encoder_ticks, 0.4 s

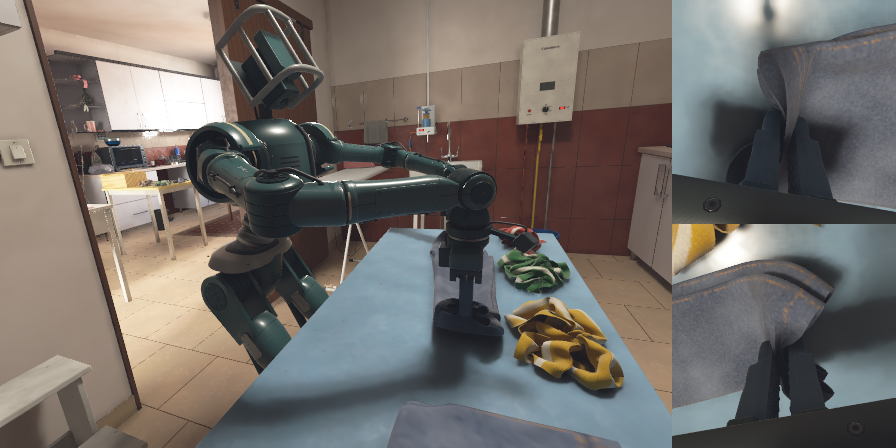R joints 78 37 -79 71 -98 89 -147, 565 -242 868, 0 4 -100, 0 -100 -4, 9. L joints 77 52 -90 87 86 -77 35, 504 288 819, 1 -7 -100, 0 -100 7, 8. Torso joints 356. Base. Camera 588 -808 1172, -41 88 -25, 91 40 -8
2933,2467,1145,2857,932,3059,378,9,2924,2635,1023,3035,3021,1176,2450,8,356,0,0,2048

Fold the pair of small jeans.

2980,2414,1131,2881,909,3112,454,5,2919,2633,1020,3030,3018,1178,2448,4,355,0,0,2048
